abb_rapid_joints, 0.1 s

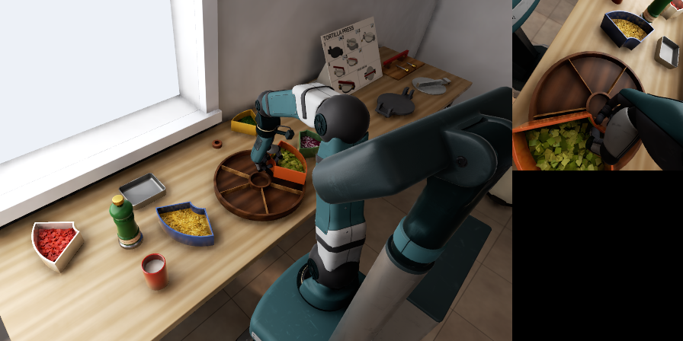R joints 26 13 110 57 -92, 420 -210 884, -25 -55 -80, 32 73 -60, 2, tips 18 33 107, 19 56 107, 6 45 63. Torso joints 476. Camera -64 457 1645, 46 -55 -69, -72 -69 7
MoveAbsJ [25.5,13.1,110.1,57.0,-91.7], vmax, fine, tool0;
g_MoveTo 1.8;
Set_thumb [18.0,33.5,107.2];
Set_index [19.1,55.7,107.1];
Set_middle [6.4,44.8,62.6];
Set_torso [476.4];

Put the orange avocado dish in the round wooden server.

MoveAbsJ [25.5,13.4,110.5,56.2,-91.8], vmax, fine, tool0;
g_MoveTo 0.0;
Set_thumb [18.8,42.1,101.4];
Set_index [19.8,50.6,105.6];
Set_middle [6.4,44.3,63.3];
